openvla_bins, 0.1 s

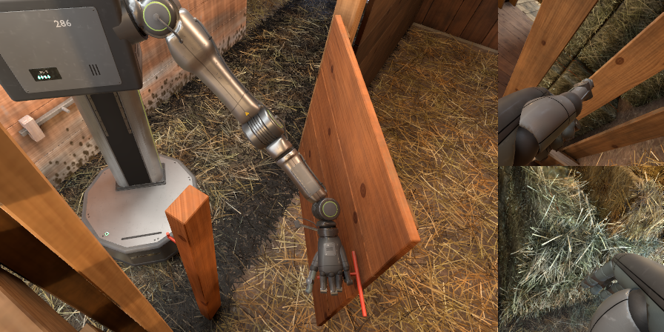R -837 61 434, -4 59 81, 20 80 -57, 114, tips 18 -13 147, 25 124 148, 5 125 149, -15 125 145, -33 123 122. L 253 384 1046, 16 86 48, 9 -50 86, 0, tips 76 -113 95, 27 -67 100, 6 -68 105, -14 -63 99, -35 -60 88. Camera 1710, 4 -59 -81

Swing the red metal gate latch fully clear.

127 127 128 128 128 128 255 128 128 128 128 128 128 128 128 128 128 128 128 128 128 128 127 128 128 128 128 128 0 126 127 127 128 128 127 128 129 127 128 128 128 128 128 128
